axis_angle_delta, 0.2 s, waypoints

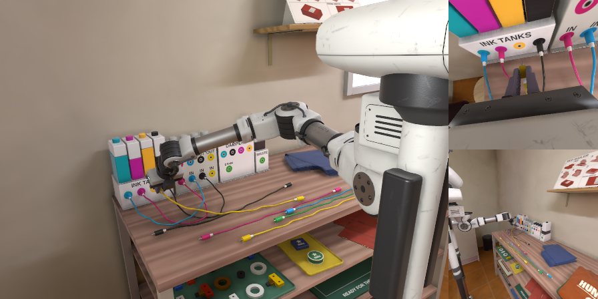R 924 230 77, 67 3 -75, 5 -100 1, 13. Base. Camera -79 507 532, 84 -45 -31, -49 -87 -6

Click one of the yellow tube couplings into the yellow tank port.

position: 2.5 0.4 -1.4; rotation: -0.06 -0.10 -0.99 2.0; gripper: 0.0
base: 0.0 0.0 0.0
